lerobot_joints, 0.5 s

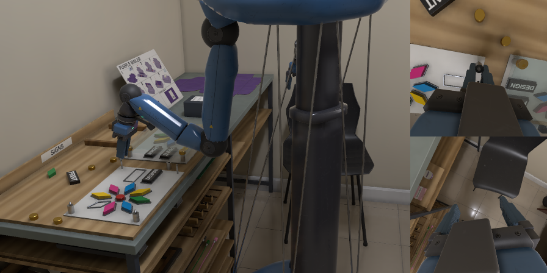R joints 35 7 128 1 -105 -20, 441 -469 971, 41 -28 -87, -29 -94 17, 94. L joints 39 1 125 0 -111 -1, 376 450 898, 20 16 -97, 61 -79 0, 17. Torso joints 658. Base. Camera -1111 1067 1533, 79 -51 -35, -56 -83 -5
{"right_j1.pos": 35.3, "right_j2.pos": 6.8, "right_j3.pos": 128.3, "right_j4.pos": 0.5, "right_j5.pos": -105.3, "right_j6.pos": -20.2, "right_grip.pos": 100, "left_j1.pos": 38.6, "left_j2.pos": 0.5, "left_j3.pos": 125.0, "left_j4.pos": 0.3, "left_j5.pos": -110.6, "left_j6.pos": -0.9, "left_grip.pos": 18, "t1.pos": 657.6, "forward.pos": 0.0, "left.pos": 0.0, "turn_left.pos": 0.0}

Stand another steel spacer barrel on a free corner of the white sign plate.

{"right_j1.pos": 35.3, "right_j2.pos": 6.8, "right_j3.pos": 128.3, "right_j4.pos": 0.5, "right_j5.pos": -105.3, "right_j6.pos": -20.2, "right_grip.pos": 100, "left_j1.pos": 38.5, "left_j2.pos": -0.1, "left_j3.pos": 124.1, "left_j4.pos": 0.3, "left_j5.pos": -109.1, "left_j6.pos": -0.9, "left_grip.pos": 12, "t1.pos": 657.6, "forward.pos": 0.1, "left.pos": 0.0, "turn_left.pos": 0.0}
